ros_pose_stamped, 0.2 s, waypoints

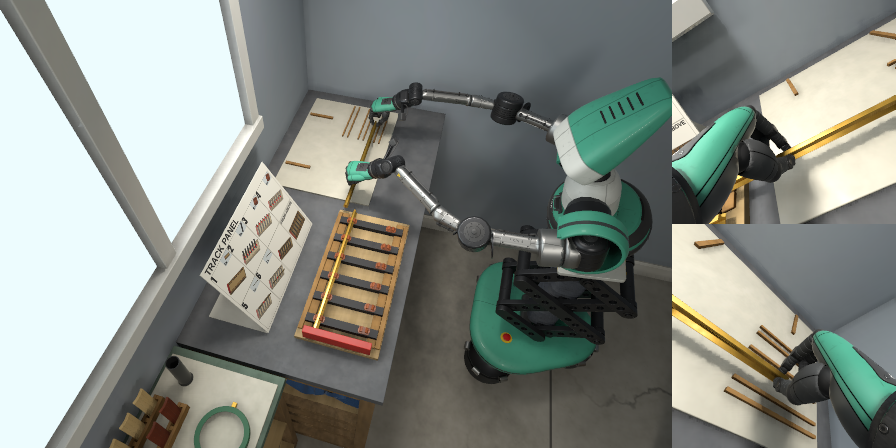R 817 -283 869, 17 -11 -98, 98 4 17, 0, tips 15 40 124, 16 56 125, 6 45 63, -10 43 56, -22 42 51. L 802 32 868, 17 -20 -96, -99 -4 -16, 0, tips 15 -38 124, 16 -54 125, 7 -45 63, -10 -43 56, -22 -42 51. Base. Camera 503 1081 2046, 20 -57 -80, -94 -33 0
right_pose: {position: {x: 0.8169, y: -0.2834, z: 0.8686}, orientation: {x: 0.691, y: 0.715, z: 0.022, w: 0.100}}
right_gripper: {position: 0.0000}
right_thumb: {thumb_x: 0.0151, thumb_y: 0.0397, thumb_z: 0.1239}
right_index: {index_x: 0.0161, index_y: 0.0559, index_z: 0.1250}
right_middle: {middle_x: 0.0063, middle_y: 0.0453, middle_z: 0.0627}
right_ring: {ring_x: -0.0101, ring_y: 0.0433, ring_z: 0.0558}
right_little: {little_x: -0.0220, little_y: 0.0422, little_z: 0.0508}
left_pose: {position: {x: 0.8024, y: 0.0316, z: 0.8682}, orientation: {x: 0.710, y: -0.691, z: 0.133, w: 0.014}}
left_gripper: {position: 0.0000}
left_thumb: {thumb_x: 0.0152, thumb_y: -0.0378, thumb_z: 0.1241}
left_index: {index_x: 0.0162, index_y: -0.0543, index_z: 0.1255}
left_middle: {middle_x: 0.0066, middle_y: -0.0449, middle_z: 0.0630}
left_ring: {ring_x: -0.0097, ring_y: -0.0430, ring_z: 0.0556}
left_little: {little_x: -0.0219, little_y: -0.0417, little_z: 0.0511}
base: {forward: 0.0000, left: 0.0000, turn_left: 0.000}

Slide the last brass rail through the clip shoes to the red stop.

right_pose: {position: {x: 0.7740, y: -0.2831, z: 0.8705}, orientation: {x: 0.691, y: 0.715, z: 0.023, w: 0.103}}
right_gripper: {position: 0.0004}
right_thumb: {thumb_x: 0.0168, thumb_y: 0.0533, thumb_z: 0.1187}
right_index: {index_x: 0.0184, index_y: 0.0438, index_z: 0.1203}
right_middle: {middle_x: 0.0063, middle_y: 0.0454, middle_z: 0.0627}
right_ring: {ring_x: -0.0104, ring_y: 0.0427, ring_z: 0.0558}
right_little: {little_x: -0.0215, little_y: 0.0417, little_z: 0.0512}
left_pose: {position: {x: 0.7589, y: 0.0310, z: 0.8712}, orientation: {x: 0.716, y: -0.693, z: 0.086, w: -0.011}}
left_thumb: {thumb_x: 0.0162, thumb_y: -0.0498, thumb_z: 0.1199}
left_index: {index_x: 0.0187, index_y: -0.0409, index_z: 0.1204}
left_middle: {middle_x: 0.0066, middle_y: -0.0440, middle_z: 0.0632}
left_ring: {ring_x: -0.0098, ring_y: -0.0426, ring_z: 0.0557}
left_little: {little_x: -0.0214, little_y: -0.0410, little_z: 0.0513}
base: {forward: -0.0005, left: 0.0002, turn_left: 0.000}
